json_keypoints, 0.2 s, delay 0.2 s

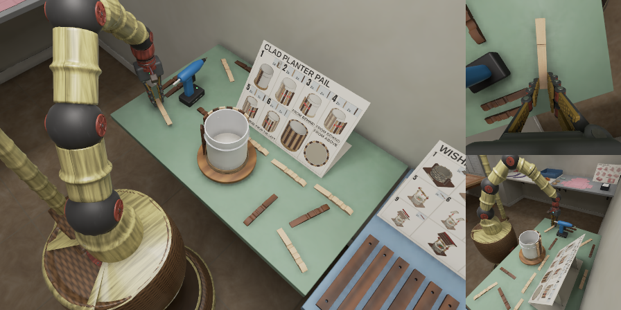R 473 369 33, -2 -5 -100, -95 33 0, 18. Base. Camera 23 -472 1001, 40 38 -83, 69 -72 0
{"arm": {"points": [474.7, 375.3, 153.3, 490.9, 363.1, 33.5, 454.7, 375.6, 33.4]}, "base": [0.0, 0.0, 0.000]}

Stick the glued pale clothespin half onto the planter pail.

{"arm": {"points": [464.6, 356.4, 171.1, 475.7, 313.5, 58.2, 440.4, 319.6, 58.1]}}
